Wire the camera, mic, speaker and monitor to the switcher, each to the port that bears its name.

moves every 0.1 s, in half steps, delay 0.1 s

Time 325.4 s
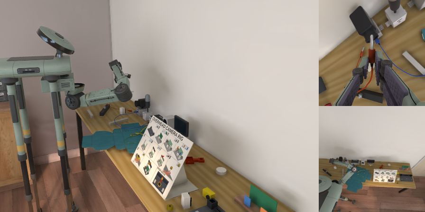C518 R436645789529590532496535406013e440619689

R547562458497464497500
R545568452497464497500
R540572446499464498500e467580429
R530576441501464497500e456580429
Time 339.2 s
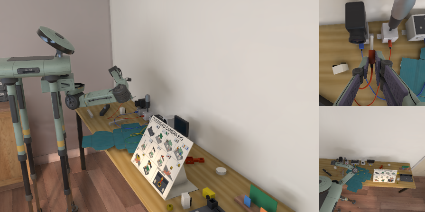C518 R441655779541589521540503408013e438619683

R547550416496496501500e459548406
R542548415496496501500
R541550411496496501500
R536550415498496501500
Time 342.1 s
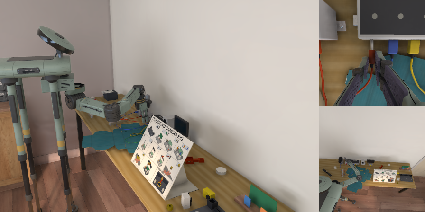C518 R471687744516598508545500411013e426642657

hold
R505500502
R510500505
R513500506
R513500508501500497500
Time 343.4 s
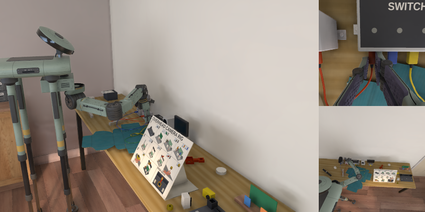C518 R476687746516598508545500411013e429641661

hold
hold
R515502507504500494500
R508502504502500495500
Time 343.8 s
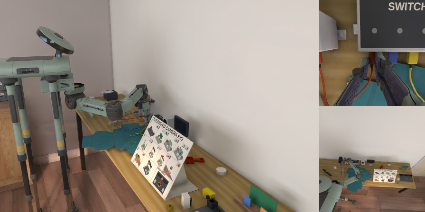C518 R476687746515598508545500411013e429641661

R503500501501500497500
R497500499
hold
hold
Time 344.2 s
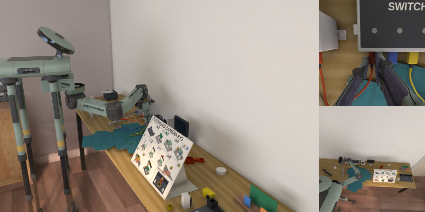C518 R476687746516598508545500411013e428641660

R497500499500500500511
hold
hold
hold
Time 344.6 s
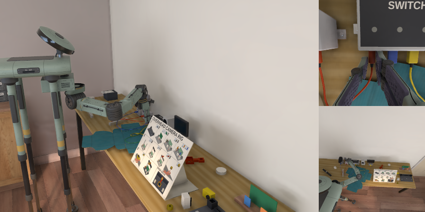C518 R475687746516598508545500411020e428641660

hold
hold
R492484496500500500476
R483464493
R469444485503500497500
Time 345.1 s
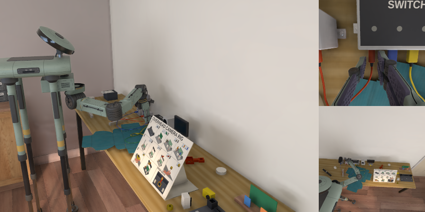C518 R475686746516598508545500411022e428641660

R457434479504500492540
R443426471509500482540e451472445
R436426468512500474540
R431430467515500469540
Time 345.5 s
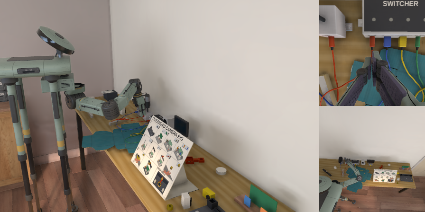C518 R466673742523597512545500411004e422636652

R434438468515500471540
R441450472511500477540
R453462476507500485500
R464472483505500490500
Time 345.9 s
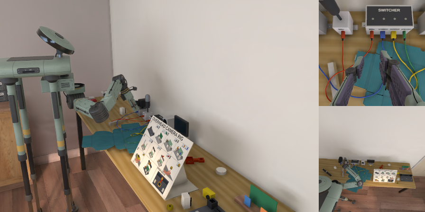C518 R452659735543588521545500410038e407637639

R475480490504500494500
R487490494
hold
hold
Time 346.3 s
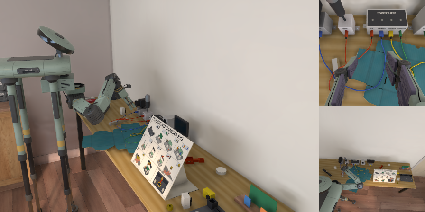C518 R447655732548585524544500410060e402638636

hold
hold
hold
hold
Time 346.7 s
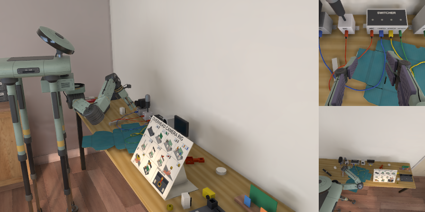C518 R447655732547585524544500410060e402638636

hold
hold
hold
hold
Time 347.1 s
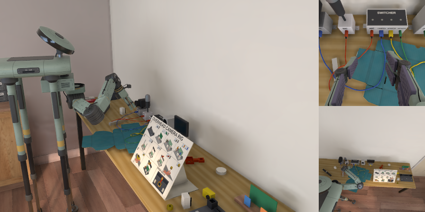C518 R447655732547585524544500410060e402638636

done
